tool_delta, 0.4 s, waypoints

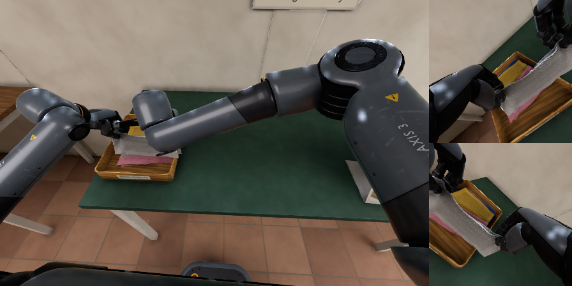R -156 426 389, 0 100 0, -8 0 100, 1, tips 18 43 121, 25 61 125, 6 60 125, -13 54 121. L -333 430 393, 1 100 -1, -14 -1 -99, 0, tips 18 -45 120, 25 -61 124, 6 -60 124, -13 -55 121. Base. Head 4 50. Camera 630, 0 77 64, 100 0 0

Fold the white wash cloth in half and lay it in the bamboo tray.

R550505505500500500499t503524488i498480492m500489495r500500500 L450505505500500500500t503480490i499518493m500509496r500500500 B500500500 E500500
